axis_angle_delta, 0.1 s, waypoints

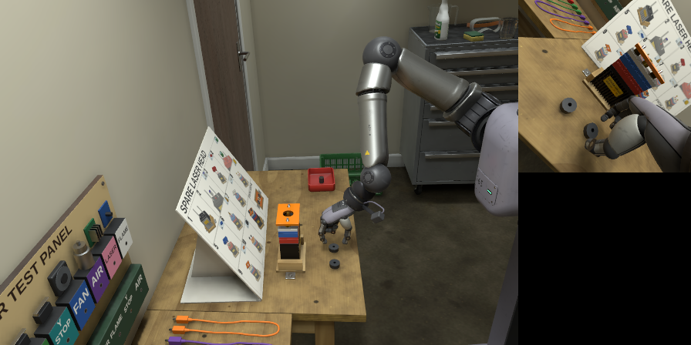R 441 -76 36, 0 0 -100, 99 -14 0, 23, tips 13 14 105, 12 64 105, 5 37 62, -9 34 56. Base. Camera 586 770 734, 3 -87 -49, -100 2 -10

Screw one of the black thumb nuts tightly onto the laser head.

position: 0.2 0.0 -2.0; rotation: 0.55 0.41 0.73 0.4; gripper: 2.3; thumb: 0.0 0.0 0.0; index: 0.0 0.0 0.0; middle: 0.0 0.0 0.1; ring: 0.0 0.0 0.0
base: 0.0 0.0 0.0
